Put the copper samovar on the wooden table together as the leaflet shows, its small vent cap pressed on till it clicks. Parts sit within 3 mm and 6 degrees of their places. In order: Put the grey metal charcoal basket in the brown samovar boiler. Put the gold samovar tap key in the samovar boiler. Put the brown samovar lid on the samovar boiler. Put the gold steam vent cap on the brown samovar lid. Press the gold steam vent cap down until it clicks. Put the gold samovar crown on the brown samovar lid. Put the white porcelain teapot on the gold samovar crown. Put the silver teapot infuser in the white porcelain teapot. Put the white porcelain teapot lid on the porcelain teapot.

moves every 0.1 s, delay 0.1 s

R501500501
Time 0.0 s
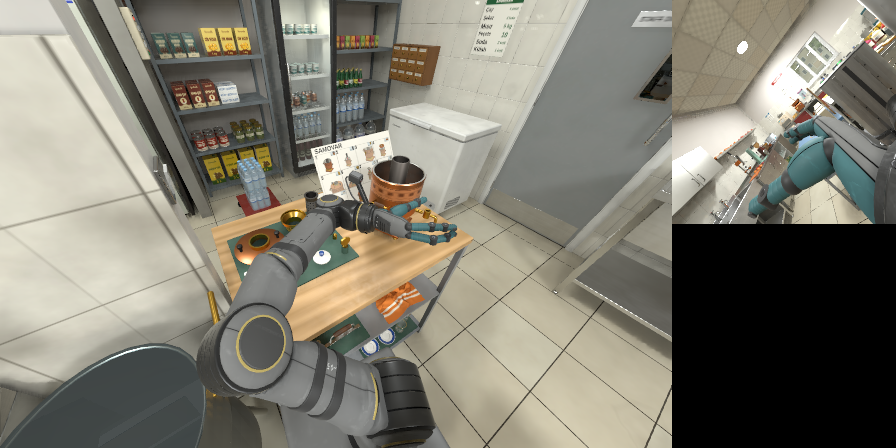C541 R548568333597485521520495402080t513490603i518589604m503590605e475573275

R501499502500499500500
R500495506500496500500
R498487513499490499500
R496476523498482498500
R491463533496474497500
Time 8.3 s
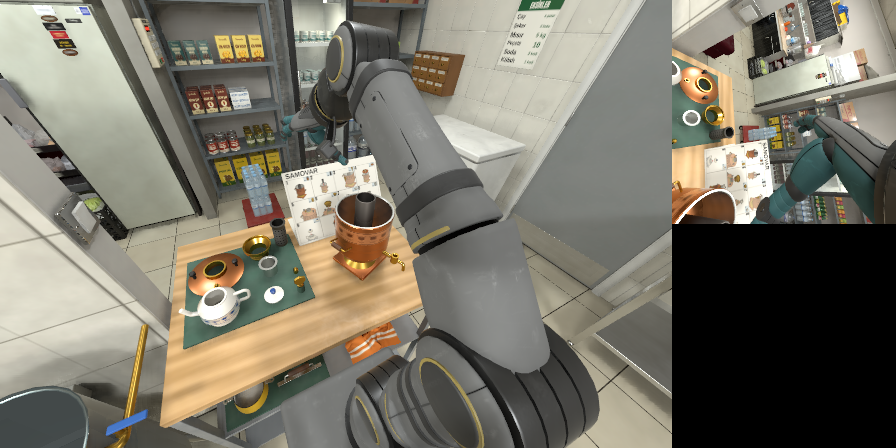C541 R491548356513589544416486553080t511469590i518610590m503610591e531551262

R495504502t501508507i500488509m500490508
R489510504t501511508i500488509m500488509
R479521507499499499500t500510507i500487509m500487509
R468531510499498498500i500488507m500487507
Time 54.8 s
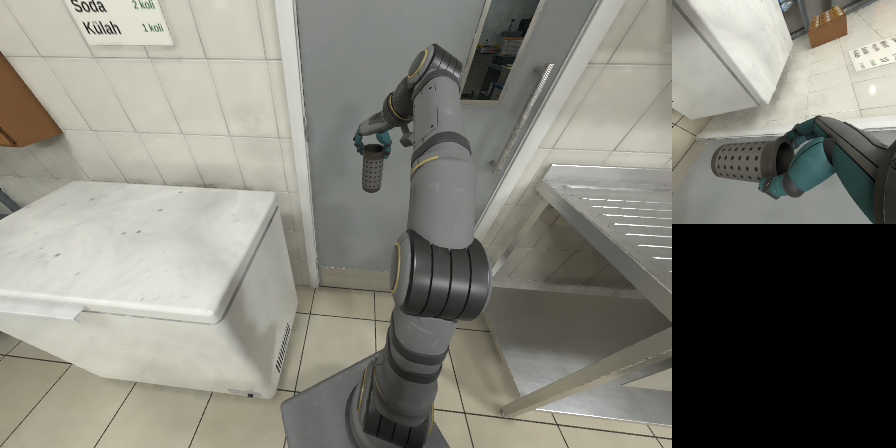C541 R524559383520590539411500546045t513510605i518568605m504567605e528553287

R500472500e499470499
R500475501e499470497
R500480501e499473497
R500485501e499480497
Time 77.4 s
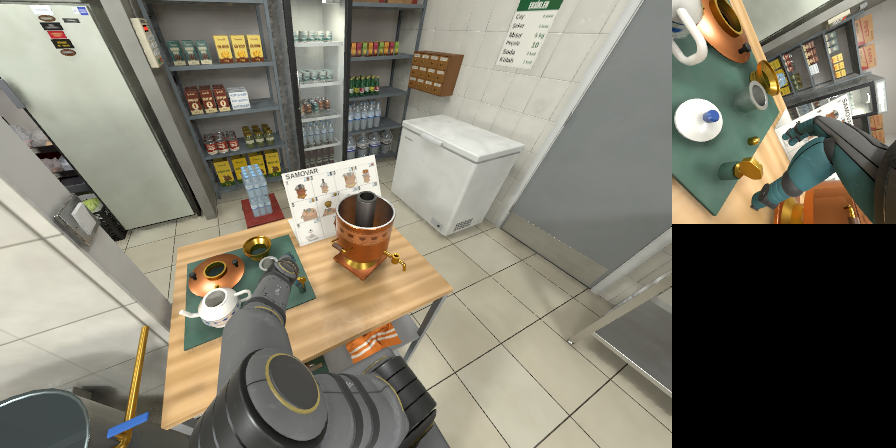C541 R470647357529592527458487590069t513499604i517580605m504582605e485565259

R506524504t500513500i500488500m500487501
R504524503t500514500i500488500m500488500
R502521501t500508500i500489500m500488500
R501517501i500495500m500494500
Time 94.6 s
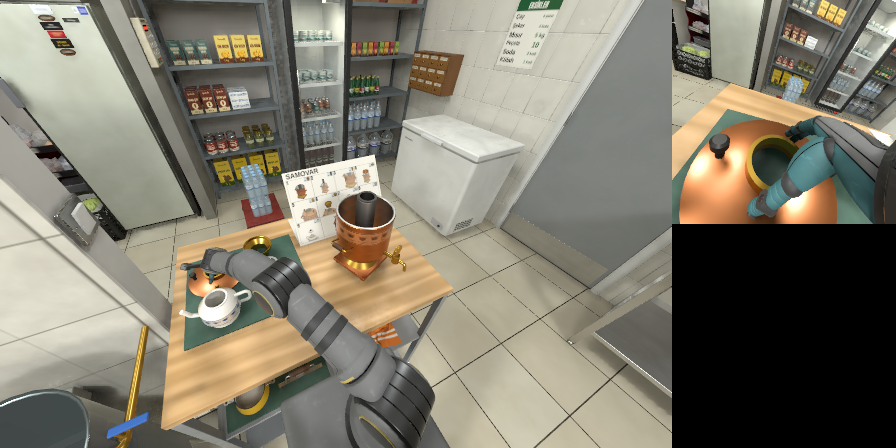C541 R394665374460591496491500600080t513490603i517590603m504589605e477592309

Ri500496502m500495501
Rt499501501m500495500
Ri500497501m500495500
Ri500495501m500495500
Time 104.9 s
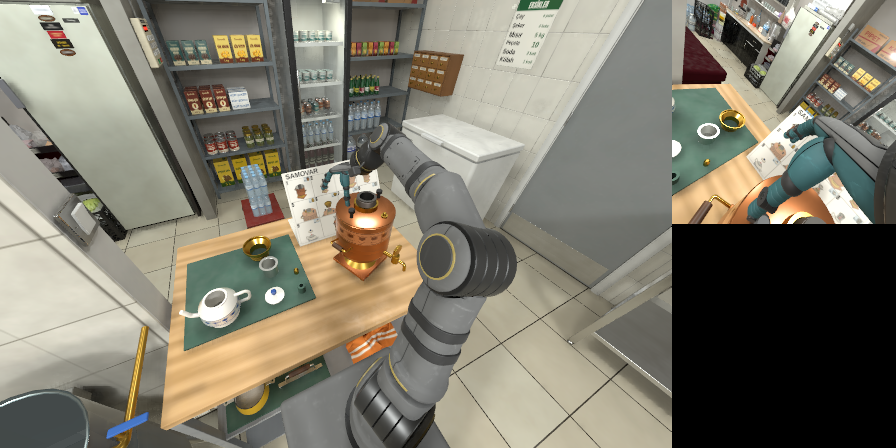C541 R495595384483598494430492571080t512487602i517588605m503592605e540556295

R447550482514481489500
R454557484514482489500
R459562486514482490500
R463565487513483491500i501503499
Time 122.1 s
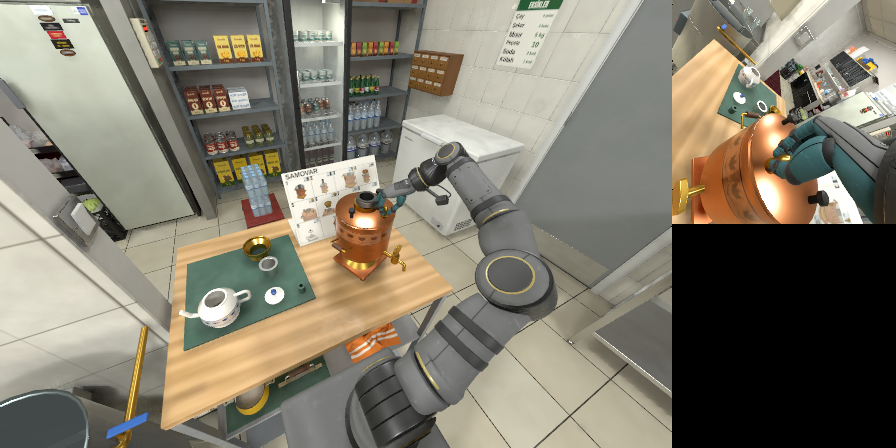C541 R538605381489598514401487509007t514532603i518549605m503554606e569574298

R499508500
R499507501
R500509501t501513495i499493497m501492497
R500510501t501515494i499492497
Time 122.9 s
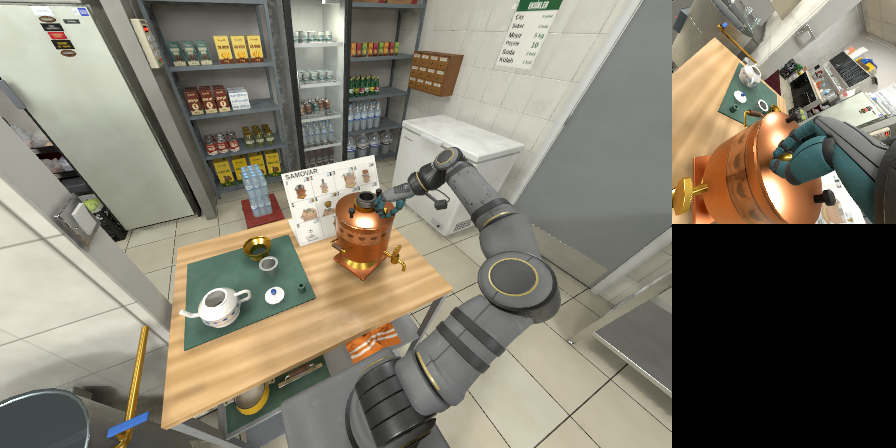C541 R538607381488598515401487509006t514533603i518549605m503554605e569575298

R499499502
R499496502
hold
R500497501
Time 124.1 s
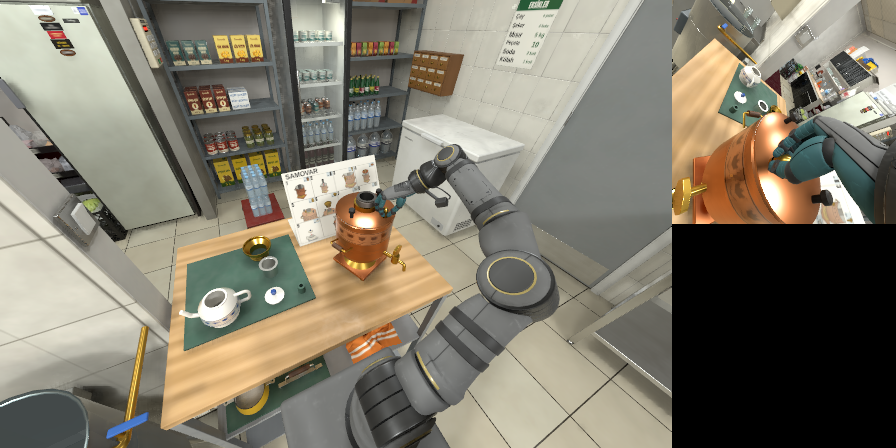C541 R538605381489598514401487509008t514531604i518549605m503555607e569574298

Rt500498499i500502500m500502499
Rt500497499i500503500m500503499
R499500501t500490500i500510500m500508499
Rt499487500i500514500m500509499
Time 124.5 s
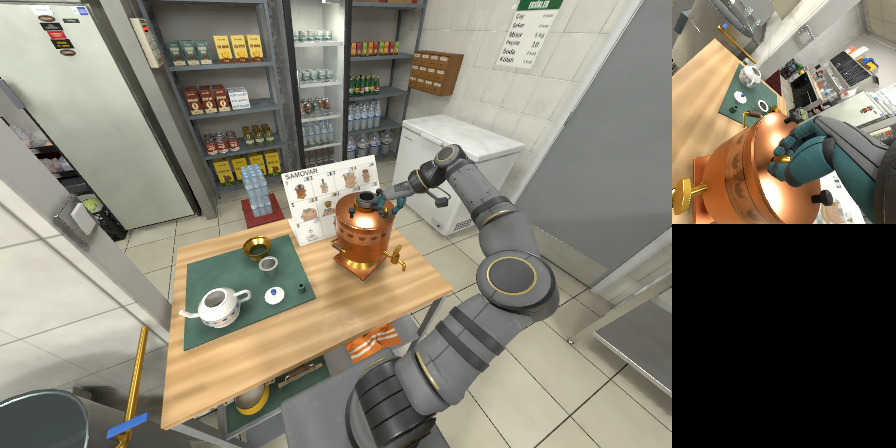C541 R538605381489598514401487509016t514527604i518553605m503559606e569574298

Rt499489501i500510501m501505500
Rt499493501
hold
hold
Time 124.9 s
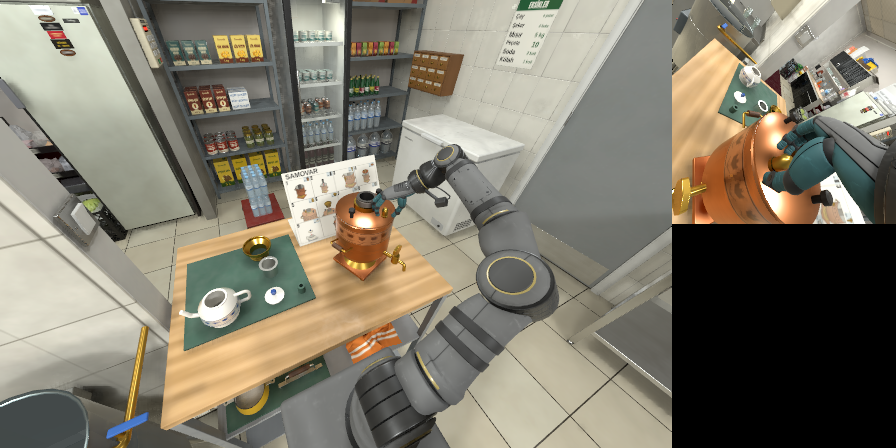C541 R538605381489598514401487509036t513515605i518563606m504564606e569574298

R500497501
R499493501
R499489502501500499500
R498488502503500498500
R498487501506500496500
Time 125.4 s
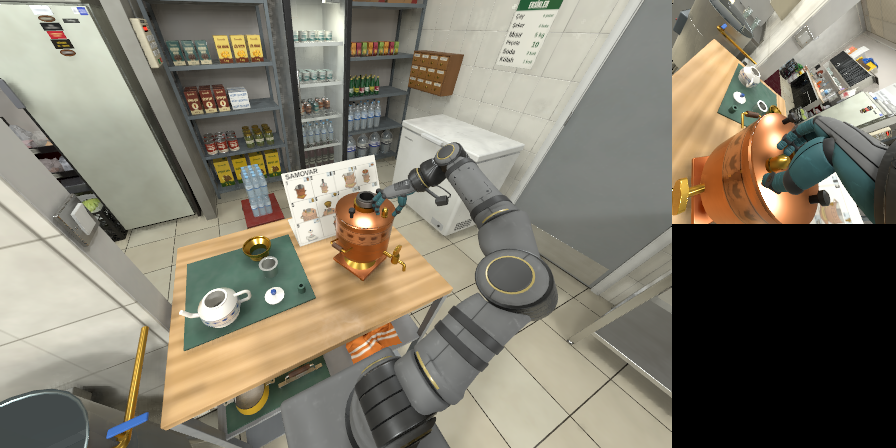C541 R538603381489598514401488509036t513515605i518563606m504564606e568574298

R498487500510500493500
R498487500512500491500
R497488500513500490500
R498490500511500492500
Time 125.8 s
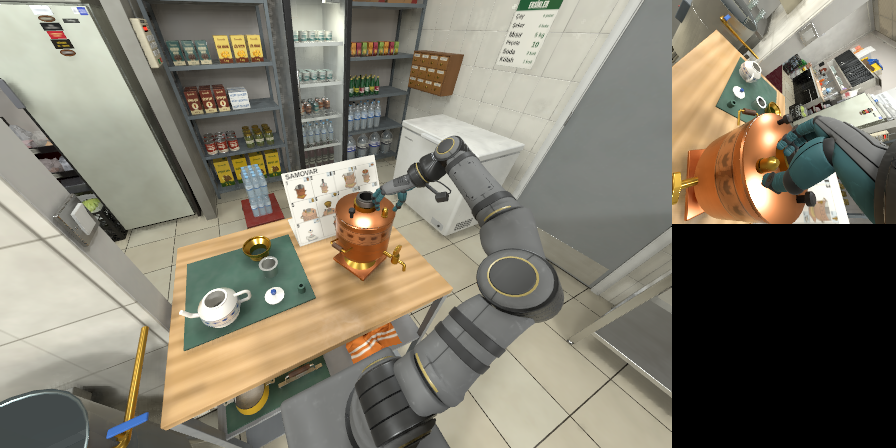C541 R538599381496597524401494508036t513515605i518563606m504564606e566570294

R498493500509500494500
R499496500
R499498500503500498500
R500499501501500499500
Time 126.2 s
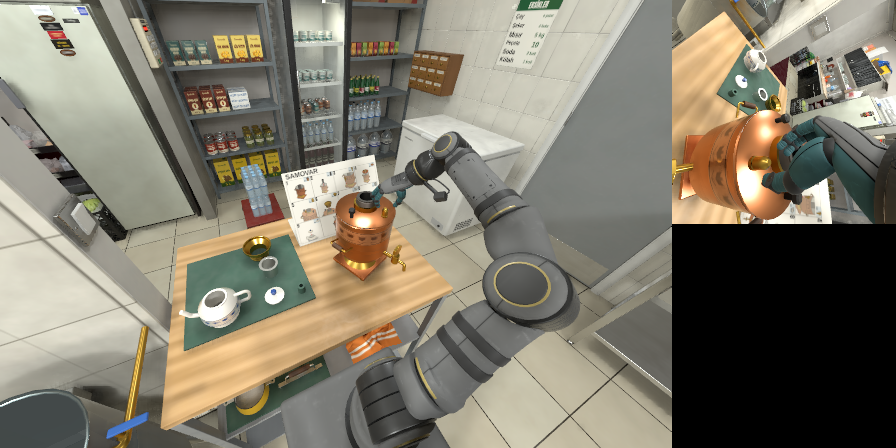C541 R537597382502594533400499508036t513515605i518563606m504564606e566567291

hold
hold
hold
R500502501498500500500
R500504501496500500500
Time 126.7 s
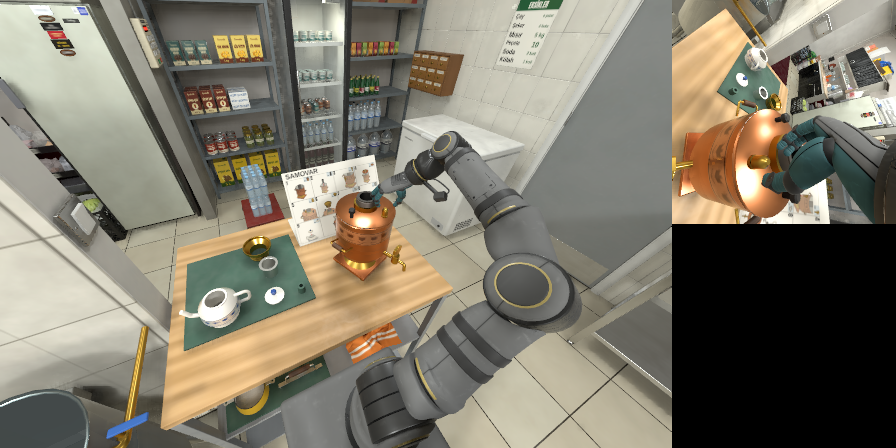C541 R538597382503594533400500508036t513515605i518563606m504564606e565567291

R500507501493500500500
R500509502492500500500
R500510502493500500500
R500511502495500501500
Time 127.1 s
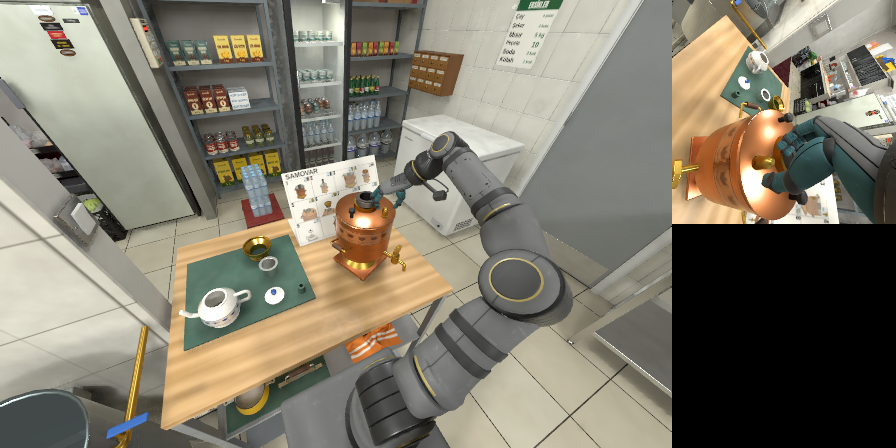C541 R538600382502596526400500507036t513515605i518563606m504564606e565568294

R500511501
R499510500
R499507500
hold
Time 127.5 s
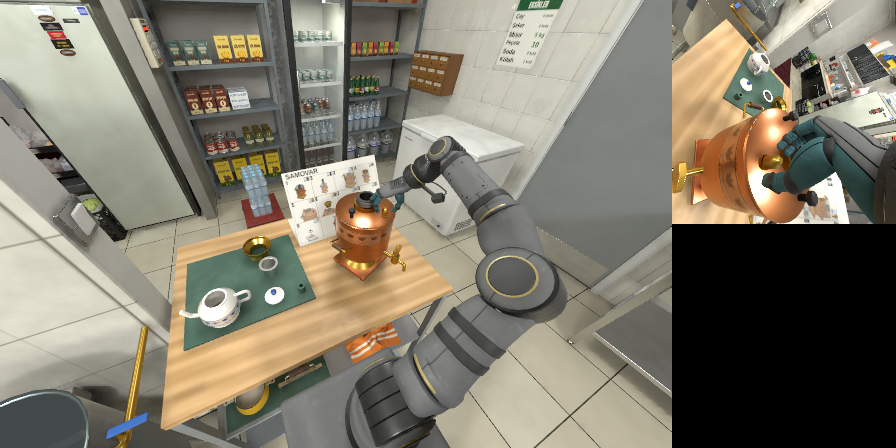C541 R538603382502597524400500507036t513515605i518563606m504564606e566569295

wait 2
R500500501
hold
Rt500505500i500496500m500496500
Rt500507500i500494500m500494500
Rt500507500i500494500m500494500
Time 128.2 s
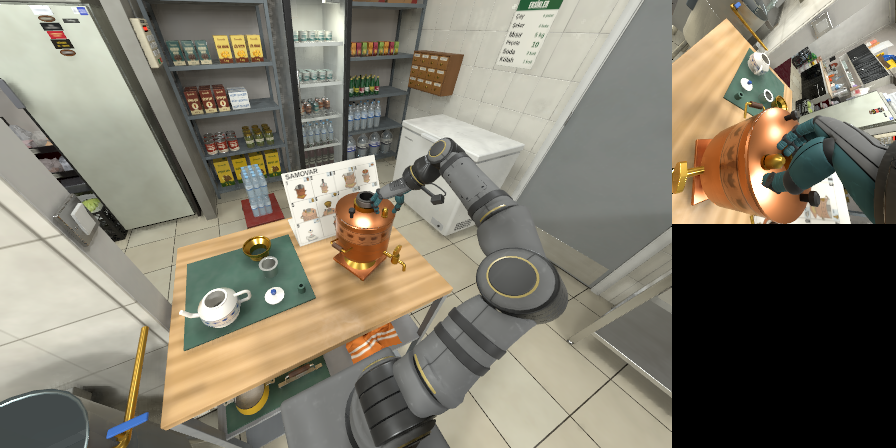C541 R538603382502597524400500507034t513516605i518562606m504563606e566569295

Rt500506500i500494500m500494500
Rt500505500i500494500m500494500
Rt500505500i500494500m500494500
Rt500505500i500493500m500494500
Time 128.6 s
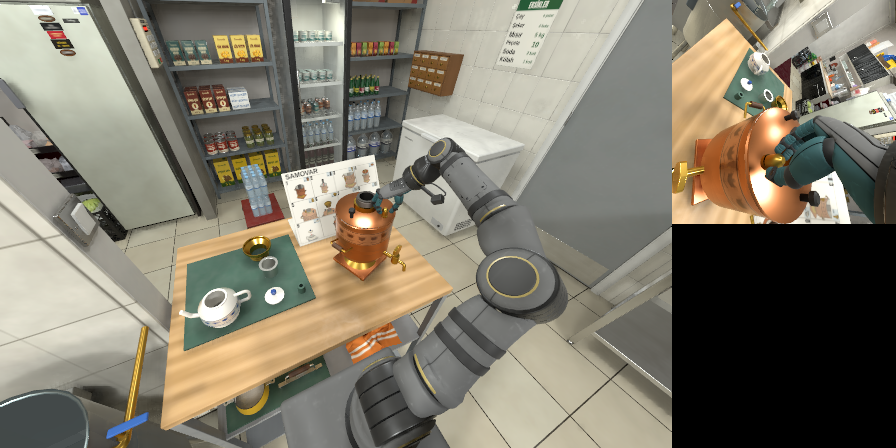C541 R538603382502597524400500507017t513525605i518554606m504555606e566569295

Rt500506499i500498499m500494499
Rt500501499
Rt501512496i499490497m500496498
Rt502522491i499483494m500494496
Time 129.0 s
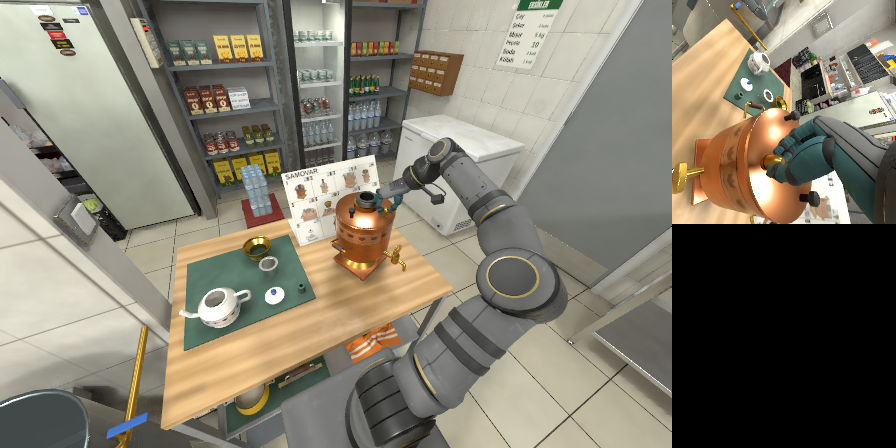C541 R538603382502597524400500507013t513526605i518552606m504551606e566569295

Rt502523491m500493496
hold
R500501500t503521492
R500503500i497485494
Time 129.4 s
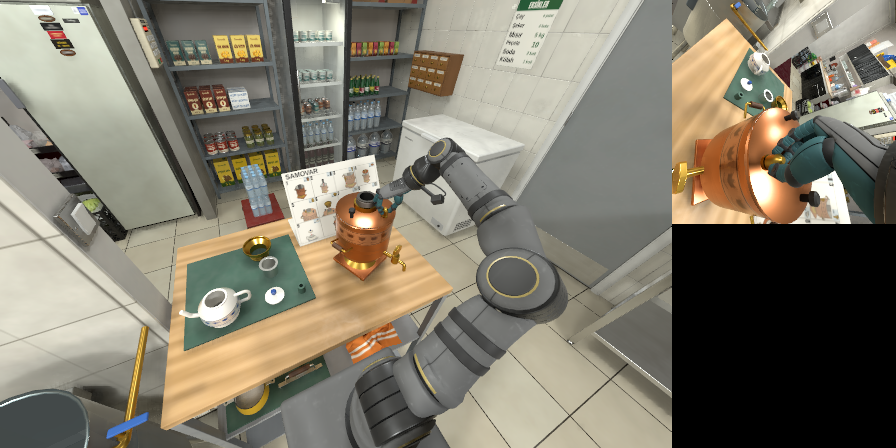C541 R538603382502597524400500507009t512528604i520550606m503550605e566569295

R500504501
R500505501
R500506501t504523490i498483493m501493497
R500507501t505526489i498481492m501492497
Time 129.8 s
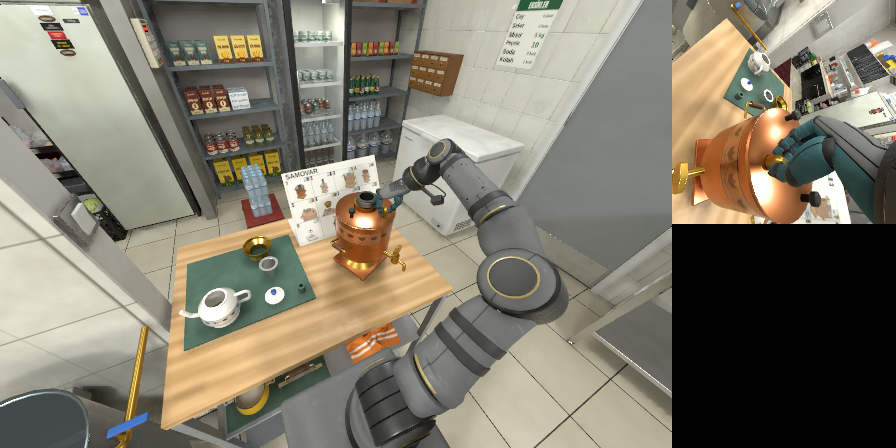C541 R538604382501597524400500507009t512528604i519550606m503550605e566570295

Rt505528487i498479491m501491496
hold
Rt506528487
hold
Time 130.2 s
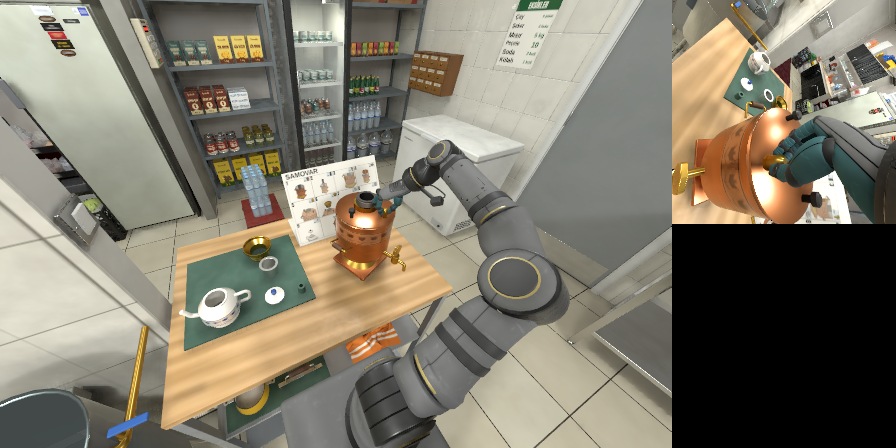C541 R538604382501597524400500507009t511528604i517550606m503550605e566570295

R500505502
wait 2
R500503502
R500500502
R500498502
R500497502
R500497502
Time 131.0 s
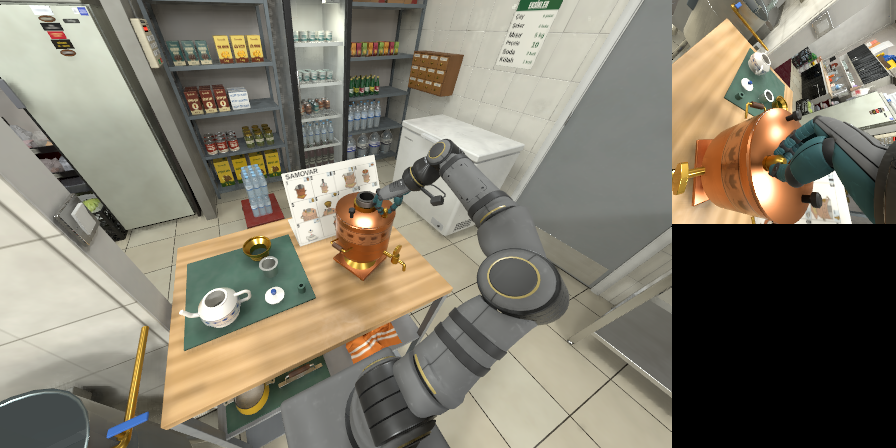C541 R538604382502597524400500507009t511528604i516551606m503550605e566569295

hold
hold
hold
hold
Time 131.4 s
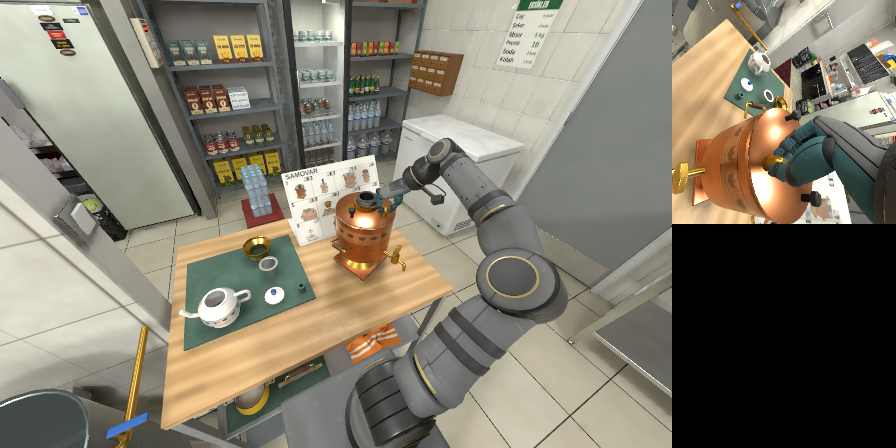C541 R538603382502597524400500507009t512528604i516551606m503550605e566569295

R499498500
R499497500
hold
R499497499
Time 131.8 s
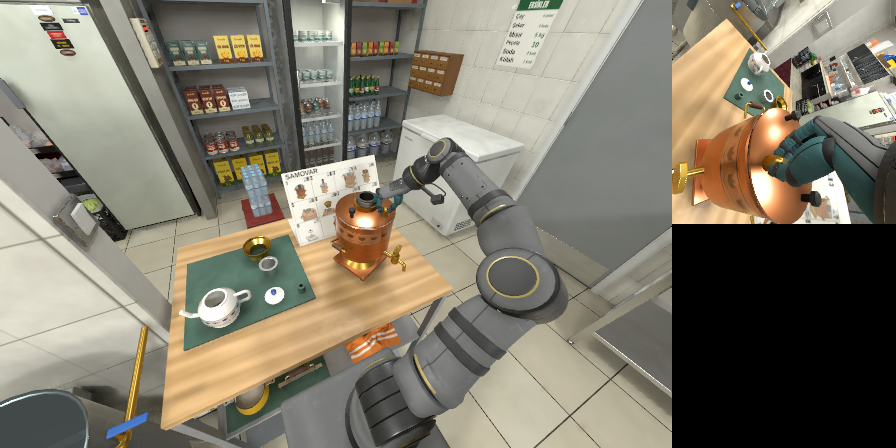C541 R538603382502597524400500507009t512528604i516551606m503550605e566569295

hold
R499498499
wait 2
R499499499
R498500498
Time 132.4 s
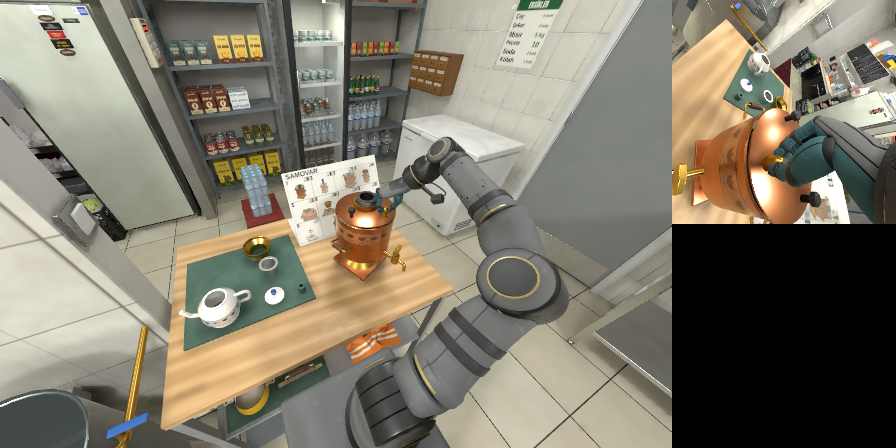C541 R537603381502597524400500507009t512528604i516551606m503550605e565569294

hold
hold
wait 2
R499500500
R499502500
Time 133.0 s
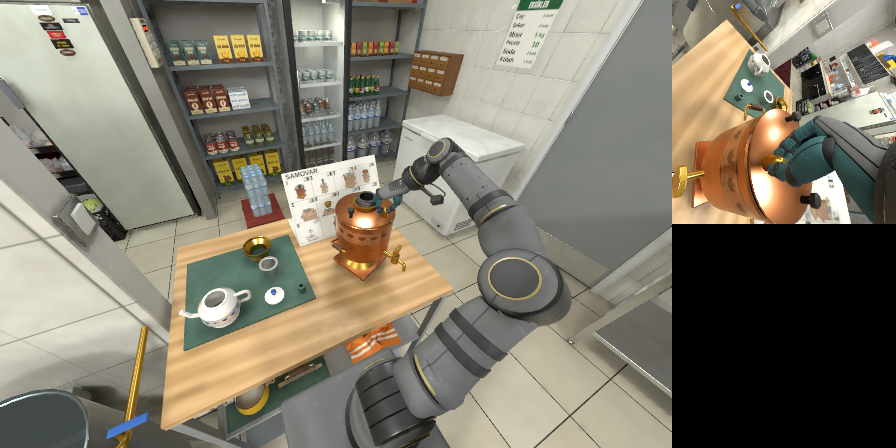C541 R537603381502597524400500507009t512528604i516551606m503550605e565569294

R499503500
R500503500
hold
hold
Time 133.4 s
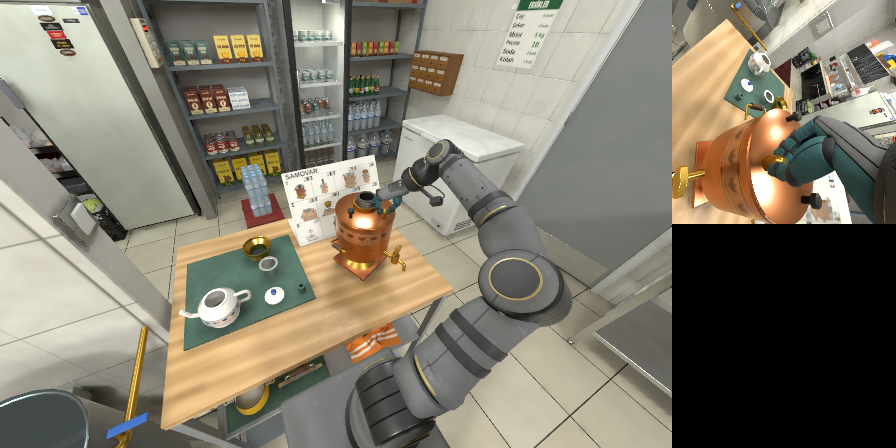C541 R537604381502597524400500507010t512528604i516551606m503551605e566569293

hold
Rt504522491i500482492m501494497
Rt503515494i500487495m500496498
Rt501505499i501496499m500498500
Rt501500500i500501500m500500499
Rt500499500m500501500
Rt500499500i499502500m500502500
Rt500498500i500502500m500502500
Rt501495500i500506500m501505500
Rt501491500i501510499m501509500
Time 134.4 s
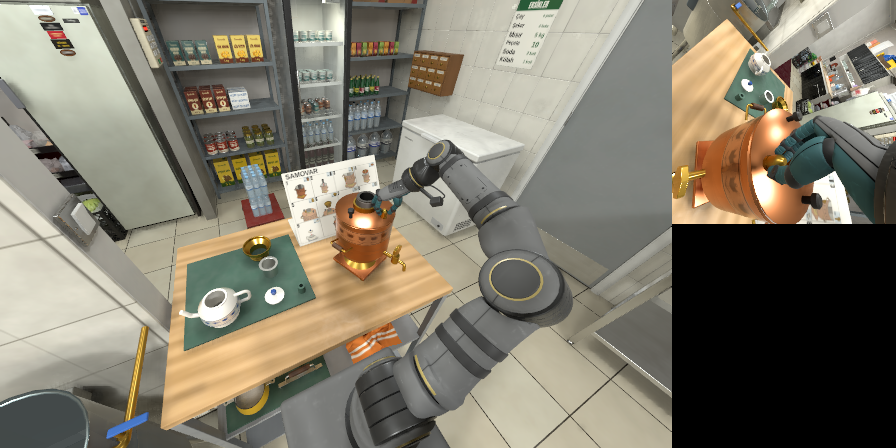C541 R537604381502597524400500507018t512524605i516555606m503554605e566569293

R499500501t501493500i501506499m501507500
Rt500496500m500503500
hold
Ri500499500
hold
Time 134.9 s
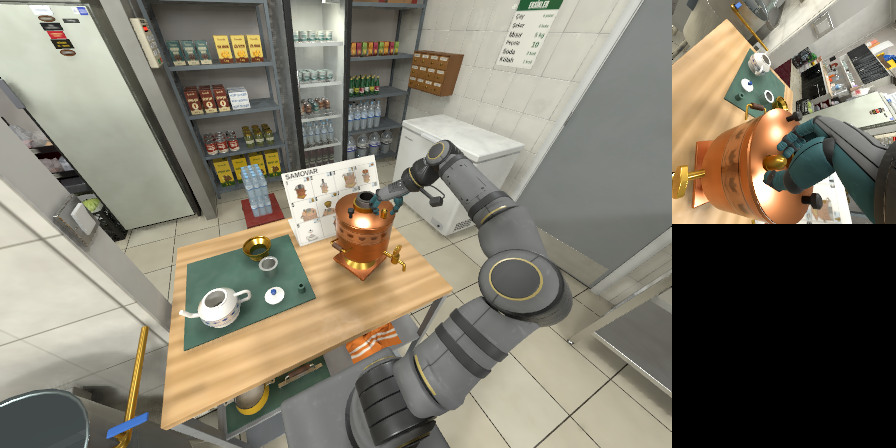C541 R537604381502597524400500507030t513518605i517561605m503560605e566569294

hold
R500499500
R500493500
R499486501
R495479502
R490475503
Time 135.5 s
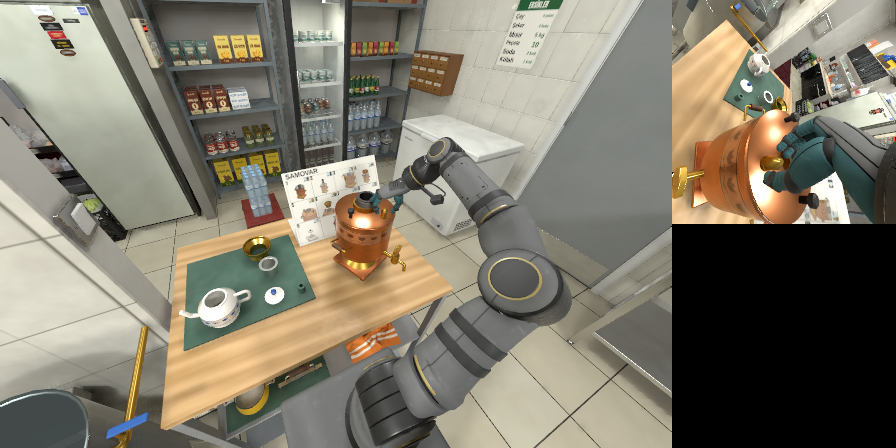C541 R537601381502597524400500508030t513518605i517560605m503560605e565568294

R486480503
R485486503
R488494502
hold
